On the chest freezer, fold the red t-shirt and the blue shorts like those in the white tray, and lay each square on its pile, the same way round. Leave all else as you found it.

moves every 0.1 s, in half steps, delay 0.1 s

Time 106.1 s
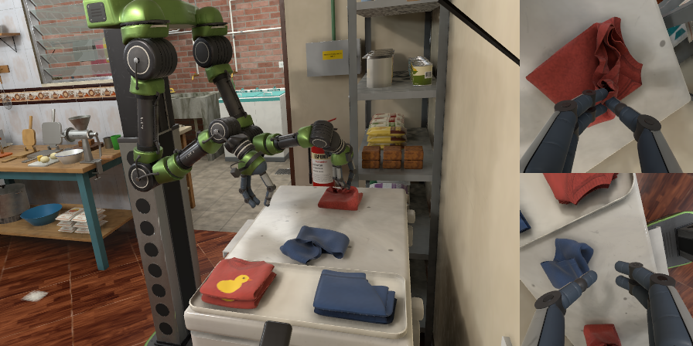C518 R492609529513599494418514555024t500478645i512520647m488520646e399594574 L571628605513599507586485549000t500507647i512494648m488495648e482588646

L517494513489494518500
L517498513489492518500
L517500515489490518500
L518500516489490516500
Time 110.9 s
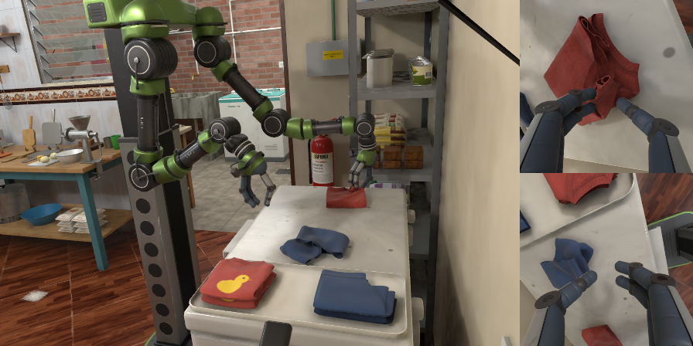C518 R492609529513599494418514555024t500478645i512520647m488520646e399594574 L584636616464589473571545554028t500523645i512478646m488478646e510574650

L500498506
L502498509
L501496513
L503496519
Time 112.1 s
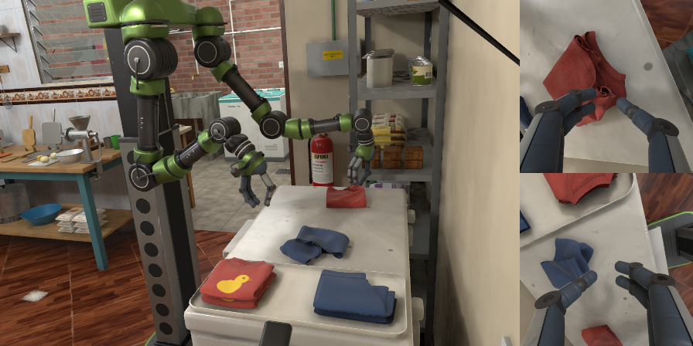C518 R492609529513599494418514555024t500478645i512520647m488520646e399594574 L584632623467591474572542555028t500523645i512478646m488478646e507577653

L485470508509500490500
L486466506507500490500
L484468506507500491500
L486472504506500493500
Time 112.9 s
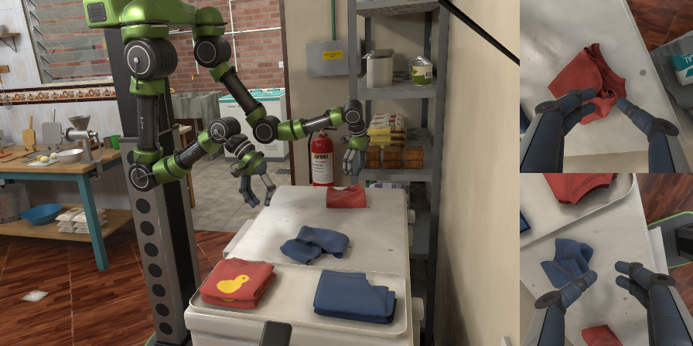C518 R492609529513599494418514555024t500478645i512520647m488520646e399594574 L581624626475595481575531558028t500523645i512478646m488478646e501581653

hold
L496498499501502498500
L497496497501502496500
L493494494502504492500
L492492492505508489500
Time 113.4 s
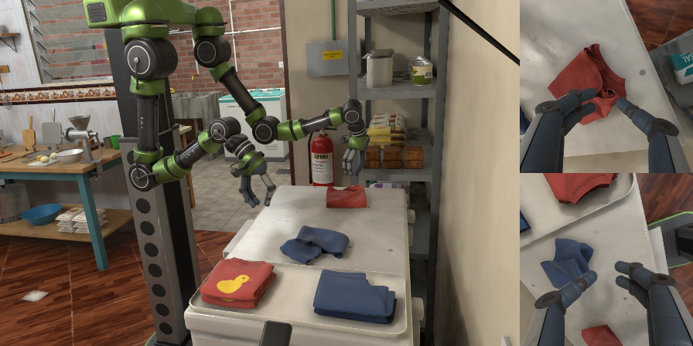C518 R492609529513599494418514555024t500478645i512520647m488520646e399594574 L581624625476595482576530557028t500523645i512478646m488478646e500581653

L489492489509512484500
L485492486510514480500
L483492485510514478500
L483490485511516476500
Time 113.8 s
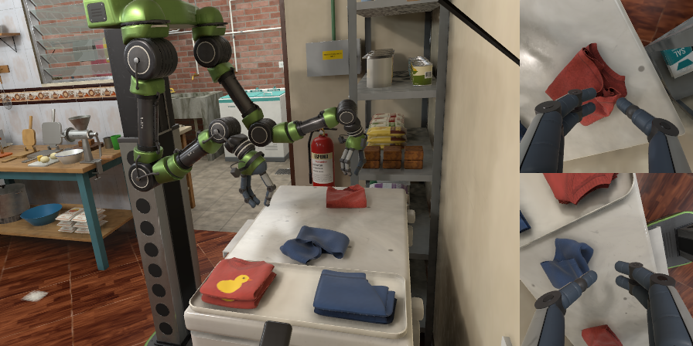C518 R492609529513599494418514555024t500478645i512520647m488520646e399594574 L579623624484598487582520554028t500523645i512478646m488478646e496584653

L483492485513516477500
L483492485513518475500
L483494485513518475500
L483496485513518475500
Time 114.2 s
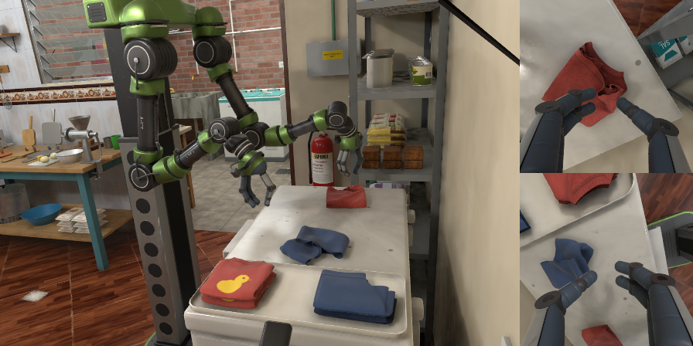C518 R492609529513599494418514555024t500478645i512520647m488520646e399594574 L577622621497600495588505547028t500523645i512478646m488478646e489587652

L485496486513516477500
L487496488513516477500
L489498489511516476500
L489498489511518474500
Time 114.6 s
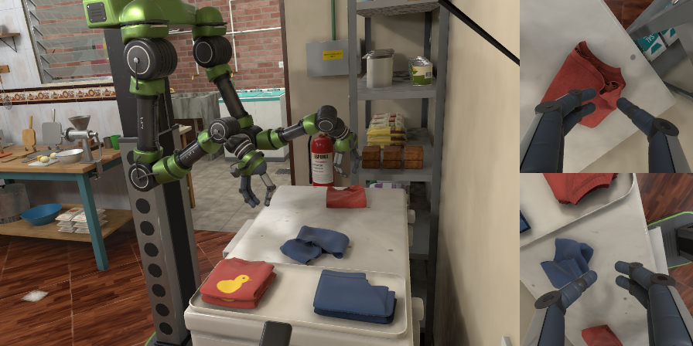C518 R492609529513599494418514555024t500478645i512520647m488520646e399594574 L576621619510599502592490538028t500523645i512478646m488478646e482590653

L489500489511516474500
L491498489511514474500
L490500491511508476500
L490500491509504475500
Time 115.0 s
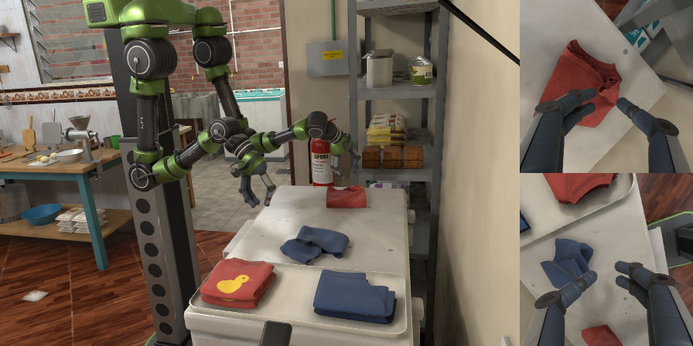C518 R492609529513599494418514555024t500478645i512520647m488520646e399594574 L575621617525597507592474529028t500523645i512478646m488478646e476592655

L490502491509502475500
L492504492507502475500
L492506492507500475500
L492508492507500475500
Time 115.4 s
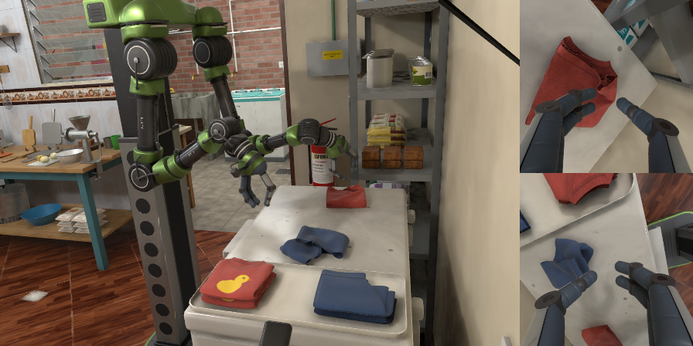C518 R492609529513599494418514555024t500478645i512520647m488520646e399594574 L574622616538592511588461526028t500523645i512478646m488478646e470593657

L492510492507500475500
L492510492508500473500
L493510494508500473500
L493512494507500475500
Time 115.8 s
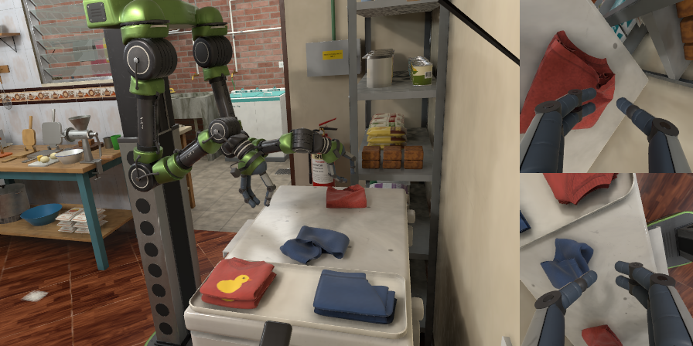C518 R492609529513599494418514555024t500478645i512520647m488520646e399594574 L573623614550585515582448524028t500523645i512478646m488478646e466594658

L495512496507500475500
L495514496506500477500
L498516499505500481500
L503518503
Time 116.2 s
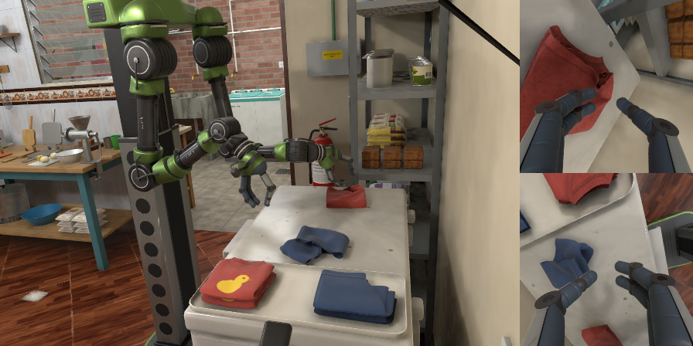C518 R492609529513599494418514555024t500478645i512520647m488520646e399594574 L573625614561577518574436522028t500523645i512478646m488478646e463595660

L509522507502500494500
L512524508
L516520509
L518516511
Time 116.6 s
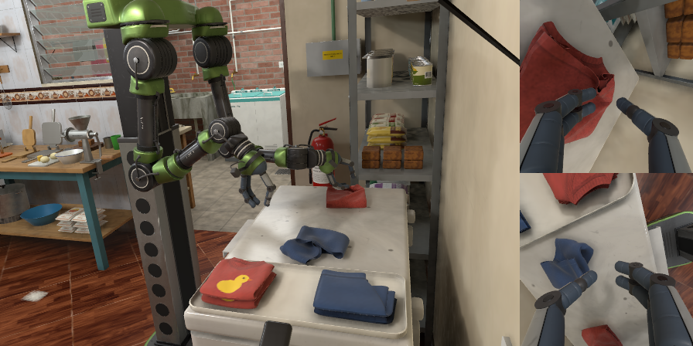C518 R492609529513599494418514555024t500478645i512520647m488520646e399594573 L574629614564574519571433521028t500523645i512478646m488478646e463595660

L519512514
L521510514
L523508515
L525506515
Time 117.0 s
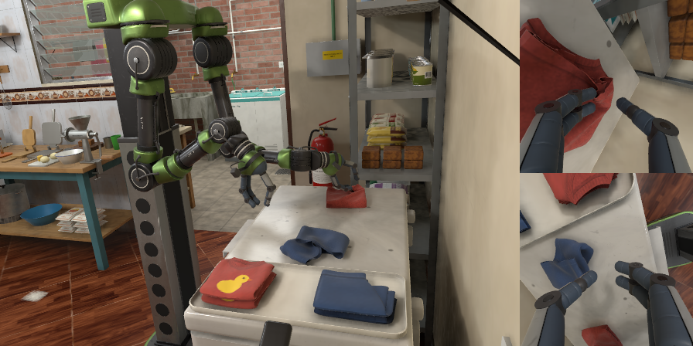C518 R492609529513599494418514555024t500478645i512520647m488520646e399594573 L578631616564574519571433521028t500523645i512478646m488478646e465595659

L523506515
L521506514
L518508511
L514510510
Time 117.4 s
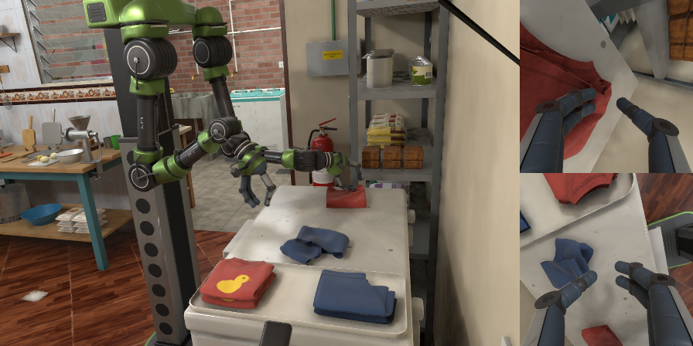C518 R492609529513599494418514555024t500478645i512520647m488520646e399594574 L582632618564574519571433521028t500523645i512478646m488478646e467594659

L510512507
L509514507
L507516506
L507514506
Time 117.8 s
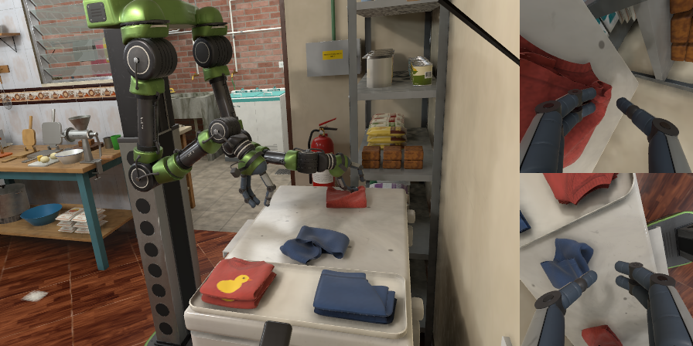C518 R492609529513599494418514555024t500478645i512520647m488520646e399594574 L584635619564574519571433521028t500523645i512478646m488478646e468594658

L505512505
L503510503
L499508502
hold
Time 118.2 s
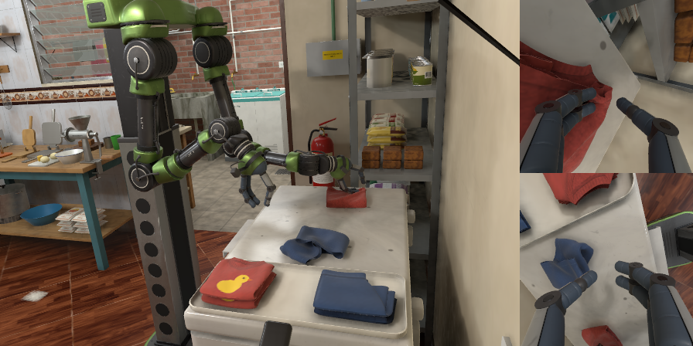C518 R492609529513599494418514555024t500478645i512520647m488520646e399594574 L585637620564574519571433521028t500523645i512478646m488478646e469594658

hold
L500502500
hold
hold
hold
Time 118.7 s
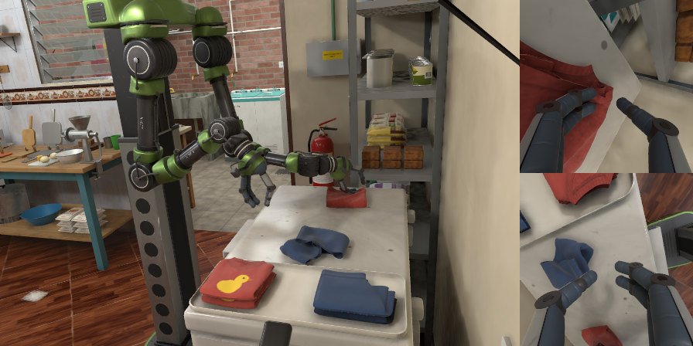C518 R492609529513599494418514555024t500478645i512520647m488520646e399594574 L585637620564574519571433521028t500523645i512478646m488478646e469594658

L498498501
Lm500500501
Rt500492500i500508500m500508500 Lt500506500i500494500m500493501
R499498502 Lm500492501
R501498504 L499496502m500491500
R504498509 L499492502m500492500
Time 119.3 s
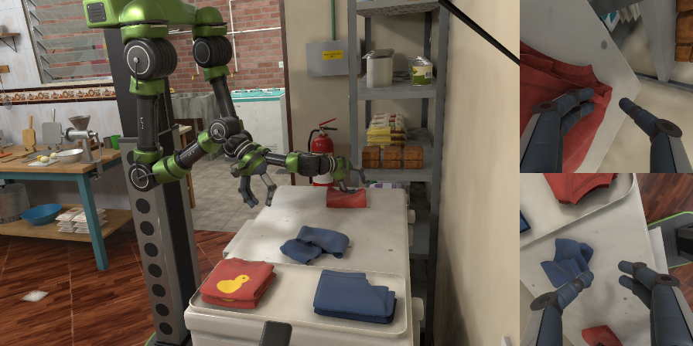C518 R492609529513599494418514555037t500472645i512526647m488526646e399594573 L585637620564574519571433521036t500528645i512474646m488475647e469594658

R506500514502498499500 L498488501
R508500517 L498484501m500494500
R511500520502496499500 L498480501
R514500525502496499500 L500476500
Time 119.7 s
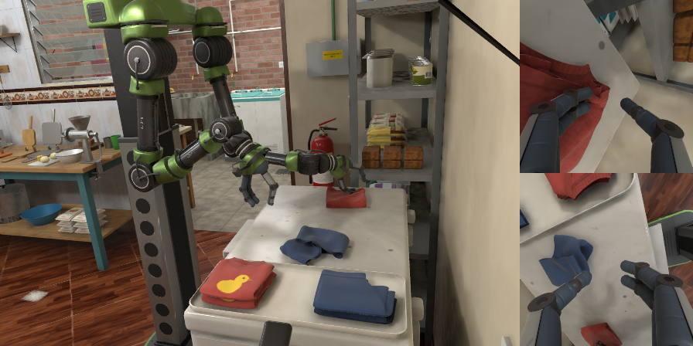C518 R493609531513599495417514554040t500471645i512528647m488528646e399594573 L585635620564574519571433521041t500529645i512472646m488469646e468594658

R517500528504496499500 L500474500m500501500
R520500533504496499500 L499472502m500504500
R523502536504494499500 L498474501499502502500
R527502539504494499500 L497478503498504506500
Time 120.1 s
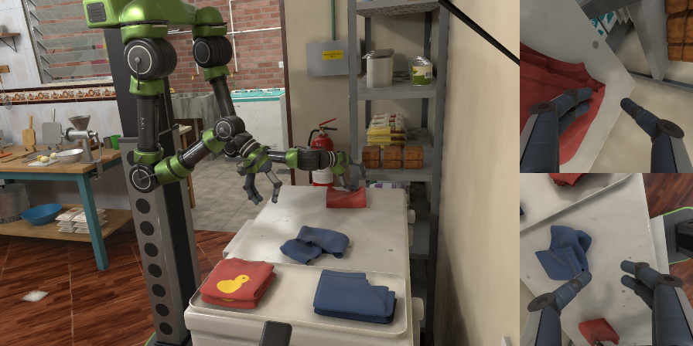C518 R496609535514599497416513553040t500471645i512528647m488528646e400594571 L585632620564574519571433521041t500529645i512472646m488470646e468594658

R529502539507494498500 L495480503497506510500
R529502539507494498500 L492482506494508513500m500501500
R529504539507494498500 L488484507494510515500
R530504542504494499500 L483484508493510517500
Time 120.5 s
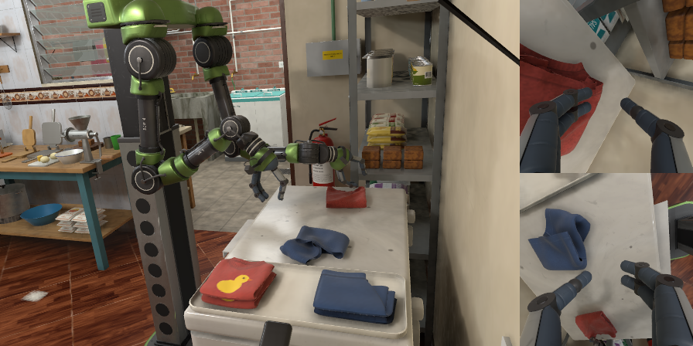C518 R501610541514599500414512550040t500471645i512528647m488528646e402595569 L584629620561578515576438520040t500529645i512472646m488472646e468594659

R530506542504494499500 L479484509493510517500
R532506542504494499500 L475484508493510517500
R532506542505494497500 L473486509494512515500
R532506542507494498500 L470488510494512515500
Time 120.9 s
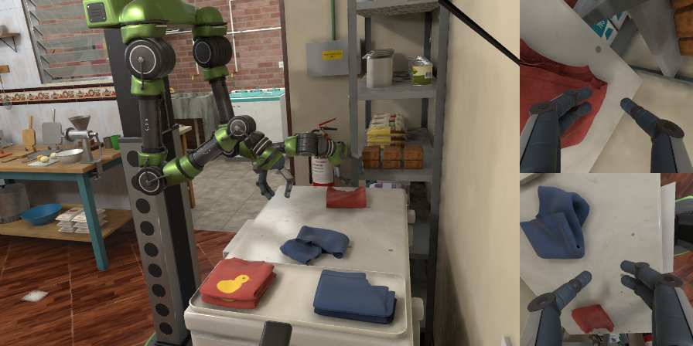C518 R506611548515599503413511548040t500471645i512528647m488528646e406595567 L581627621554584509582446517040t500529645i512472646m488472646e465595661

R532506542507494498500 L470488510494512515500
R534506543507494498500 L468490510493510517500
R534508541505494497500 L468490510493510517500
R536506541505494497500 L468490510493510517500
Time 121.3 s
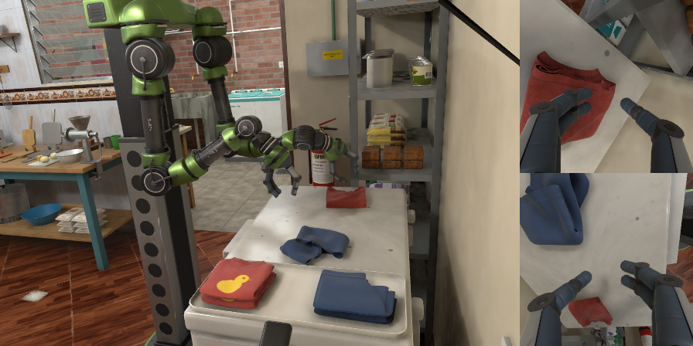C518 R512612555515599507411511545040t500471645i512528647m488528646e409596566 L576625623546589503588454514040t500529645i512472646m488472646e462595664

R534508543504494499500 L468492510493510517500
R536508543504494499500 L471494508493510517500
R536510543504492499500 L473494507493512517500
R538510544502492499500 L476496506493512517500
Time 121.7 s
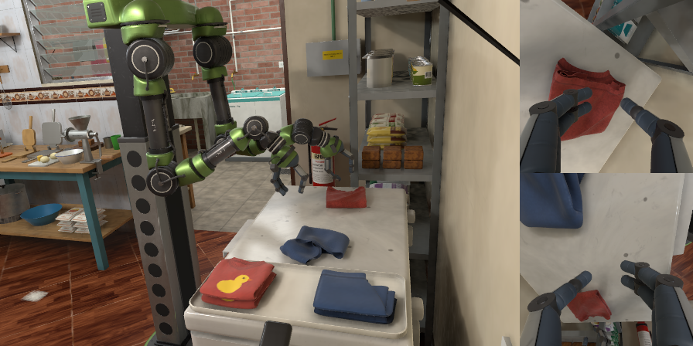C518 R518613562516598510410510542040t500471645i512528647m488528646e414596565 L571624624538592497592463510040t500529645i512472646m488472646e460596666

R538512544501490498500 L478496506496510515500
R537514546501490498500 L478498504497510512500
R540516544501490498500 L481500503497508510500
R541518545501490498500 L481504503498508508500
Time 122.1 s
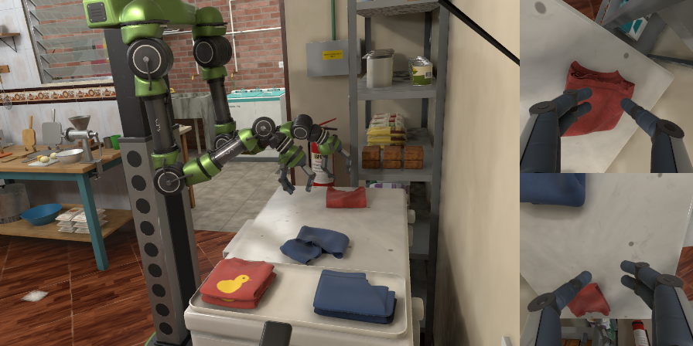C518 R525616569516598511408510538040t500471645i512528647m488528646e419596565 L568624624530595493595470505040t500529645i512472646m488472646e459596666

R543520545499490498500 L481506503500508508500
R543522545499490498500 L481508503500508508500
R543524545499490498500 L483508501500508508500
R543526545501490498500 L483510501500508508500
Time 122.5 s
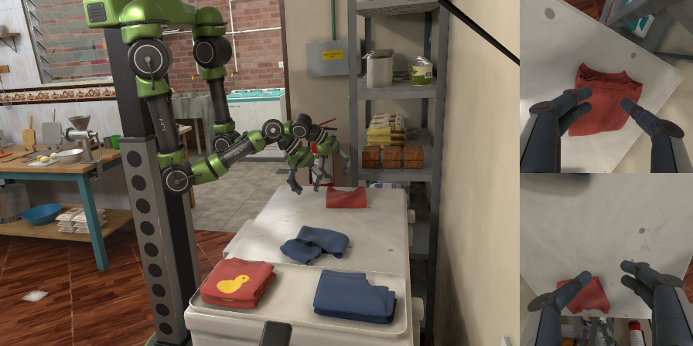C518 R532619576516598511406511532040t500471645i512528647m488528646e425596566 L565625625525596491597475501040t500529645i512472646m488472646e458596667

R545528546501490498500 L483512501498508508500
R547530546501490498500 L483514501498508508500
R547530546499492498500 L485516500498508508500
R546530544499492498500 L485516500500508508500
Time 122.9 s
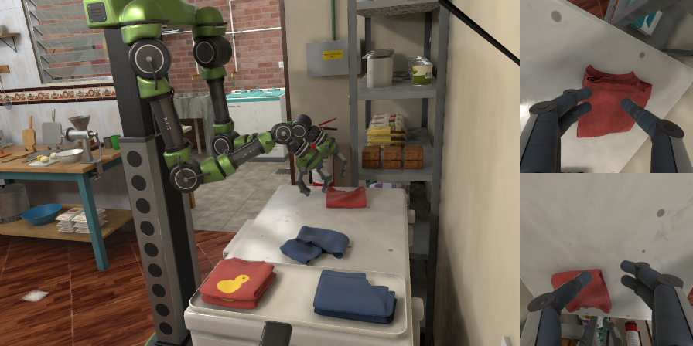C518 R540624583516598512404512527040t500471645i512528647m488528646e431595567 L562627625520597489598479497040t500529645i512472646m488472646e457596668

R544528541499492498500 L485518500500508508500
R541526538501492498500 L487516501500506508500
R536524535501492498500 L488516499498506506500
R531520531501494498500 L490514499499504504500
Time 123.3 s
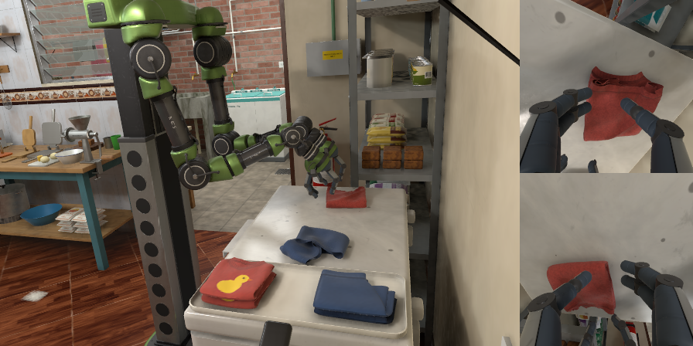C518 R547629590516598512403513523040t500471645i512528647m488528646e438594569 L560630625515598488598484493040t500529645i512472646m488472646e457596668

R526518526501494498500 L490512497499504504500
R521514520 L492508498
R517510515501496498500 L494506498499502502500
R510508509 L496504499499502502500
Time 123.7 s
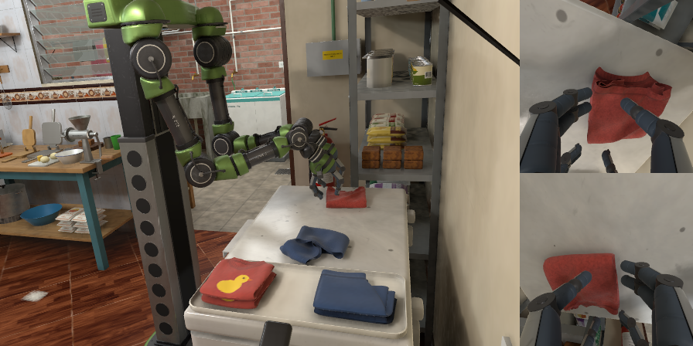C518 R552632594516598513403513520040t500471645i512528647m488528646e442593571 L559632625513598487599486491040t500529645i512472646m488472646e457596668

R505502505
hold
hold
hold
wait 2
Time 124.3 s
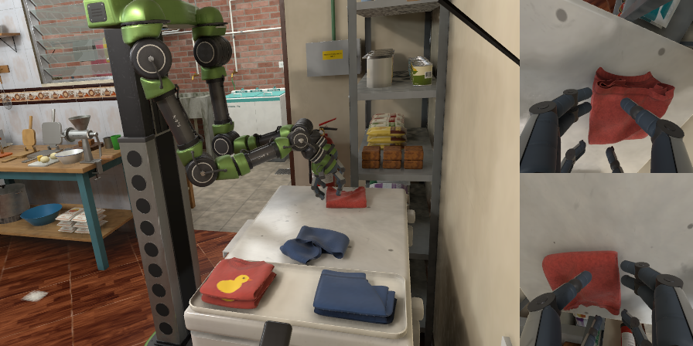C518 R553633595516598513403514519040t500471645i512528647m488528646e443592571 L559633625512598487599487490040t500529645i512472646m488472646e457596668

hold
R499500498
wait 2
R498500499 L498500499
R498502499 L498502499
R498506499 L497506497
R498510499 L497510497
R498514499 L496514499
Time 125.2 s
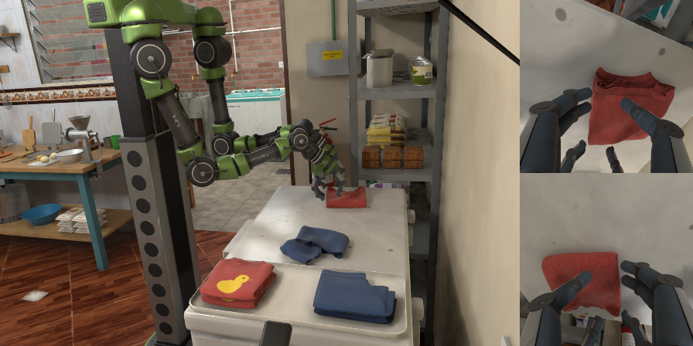C518 R553633595516598513403514519040t500471645i512528647m488528646e443592571 L559634624512598487599486490040t500529645i512472646m488472646e457596668

R498514499 L498516499
R499516502 L498516499
R499516502 L498516499
R499516502 L496516499
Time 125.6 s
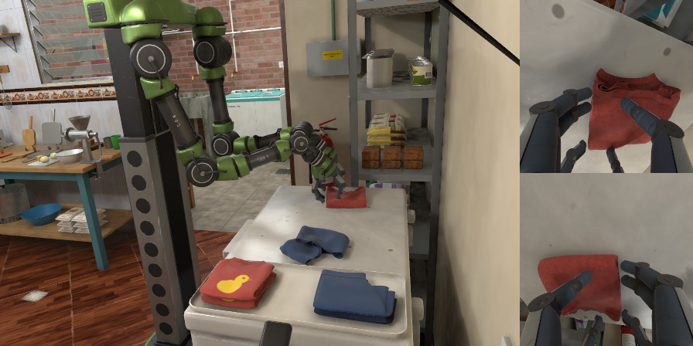C518 R553636595516598513403514519040t500471645i512528647m488528646e443592571 L559636624512598487599487490040t500529645i512472646m488472646e456596668

R500514500 L496516499
R500514500 L496516499
R498516499 L498516499
R498516499 L498514499
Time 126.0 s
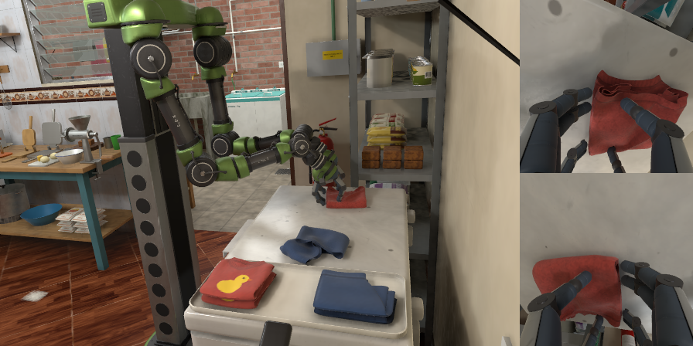C518 R553639595516598513403514519040t500471645i512528647m488528646e443592571 L558639624512598487599487490040t500529645i512472646m488472646e456596669

R498514499 L498514499
R499510502 L498510499
R499508502 L498508499
hold
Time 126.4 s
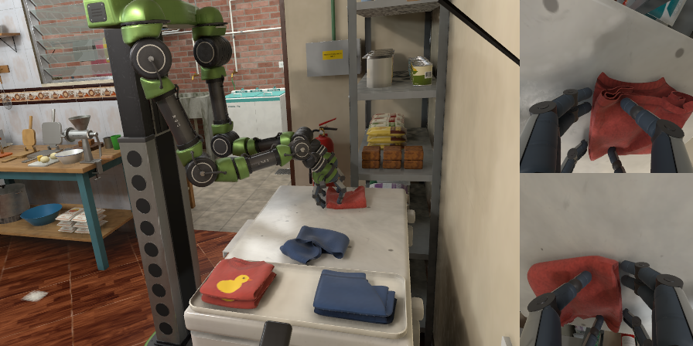C518 R554641595517598513403514519040t500471645i512528647m488528646e443592571 L558641624512598487599487490040t500529645i512472646m488472646e456596669

Rt500501501
R498502499
hold
Li500499501
hold
R500502500t500506499i500496500m500495500 L500502500501500498500t500495500i500504501m500505500
R502502499499500498500 L502502499499500496500
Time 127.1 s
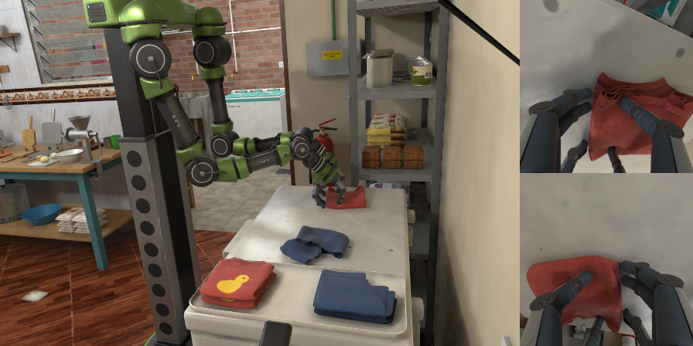C518 R554641595517598513403514519039t500471646i512528646m488528646e443592571 L558641624512598487599487490040t500529645i512472646m488472646e456596669

R504504499498500493500i500496500 L504504499500500494500t500495500
R504502499498502491500t500505500i500496500m500495500 L504504499498500491500t500495500i500505500m500505500
R504502499498502491500i500496500m500495500 L504504499498500491500t500495500i500505500m500505500
R504502499500502492500t500504500 L506504500498500491500t500495500
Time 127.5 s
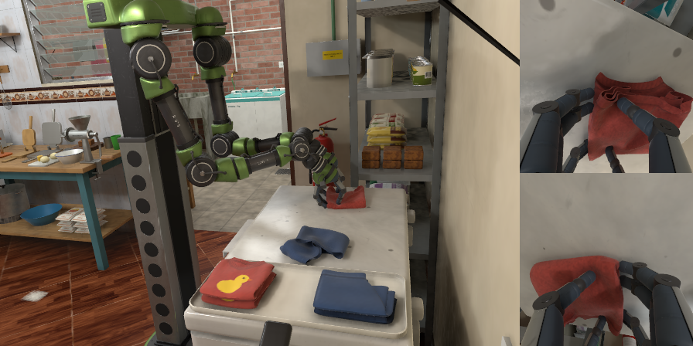C518 R554641595519597512403517519030t500477645i512524646m488523646e443593571 L559641624514598487598484490030t500524645i512475646m488477646e455596669

R505504497498500493500t500505500i500496500m500495500 L509504498498500491500t500495500i500504501m500505500
R505502497498500491500t500505500i500496501m500495500 L507502498498498491500t500495500i500504501m500505500
R505502497498502491500t500505500m500495500 L507502498498498491500t500495500m500505500
R504502499498502491500t500505500i500496501m500495500 L506502500498500491500t500495500i500504501m500505500
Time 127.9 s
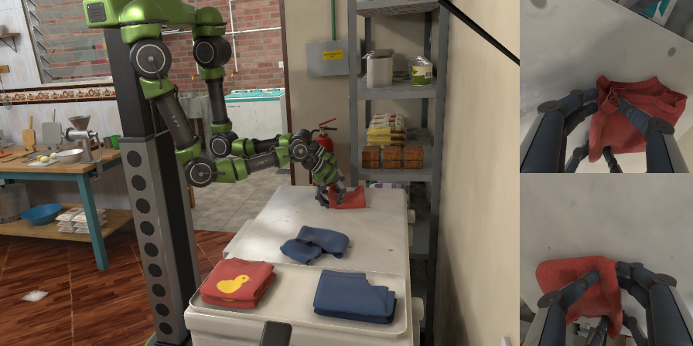C518 R556641595523597511404521519020t500481645i512520646m488518647e442593571 L560641624519597486598480491019t500518646i512481646m488482647e454596669

R504502499498502491500t500505500i500495500m500495500 L506502500498500491500t500495500i500504500m500505500
R506504500t500505500i500495500m500495500 L506502500498500491500t500495500i500504500m500505500
R505502497500500494500t500505500i500495500m500495500 L504502499498500491500t500494500i500505500m500506500
Rt500506500i500495500m500494500 Lt500494500m500506500
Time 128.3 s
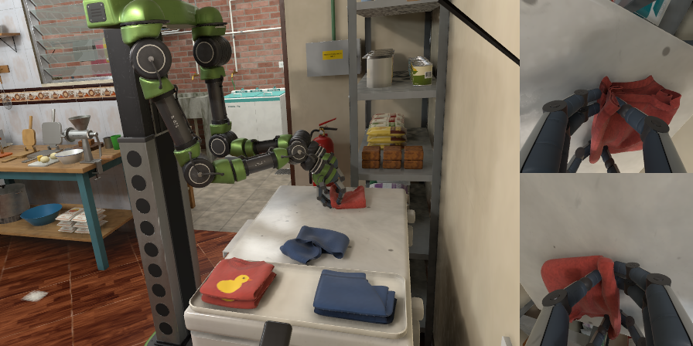C518 R557641595528595510405526520012t500486646i512516647m488513647e441593571 L562642624523596486597476492010t500513646i512486646m488486647e453596670

Rt500506500i500494500m500494500 Lt500494499i500504500m500506499
Rt500501499i500494499m500493499 Lt500498499i500505500m500507499
Ri500493499m500492498 Lm500508499
Ri500492499m500491498 Li500506500
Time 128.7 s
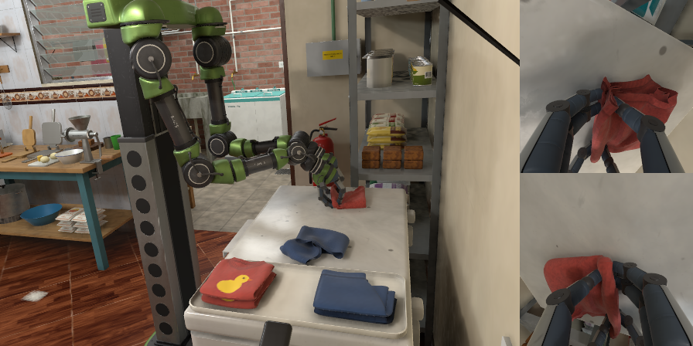C518 R557641595530595510406527520008t500487647i512513648m488511648e441593571 L562641624526595485596473492006t500511647i512488647m488489648e453596670

Li500506500m500508499
R498502499i500493499m500493499 Li500506499m500506498
Ri500492499m500493499 Li500507499m500504498
Rt500504499i500492499m500496499 Li500508499
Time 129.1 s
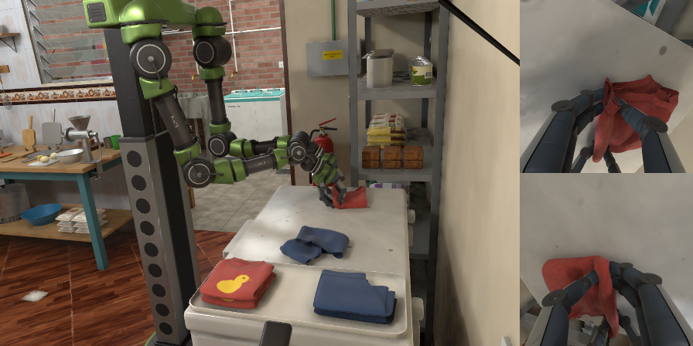C518 R557641595530595510406527520007t500483647i512509648m488506648e441593571 L562641624526595485596473492005t500514647i512492648m488493648e453596670

Ri500494498m500497498
Rt500509497i500494497m500493497 Lt500493498i500504498m500506498
Rt500513495i500491495m500489495 Lt500488495i500507496m500510496
Rt500516493i500489494m500487494 Lt500484493i500510494m500513494
hold
Rt500515494i500489495 Lm500512495
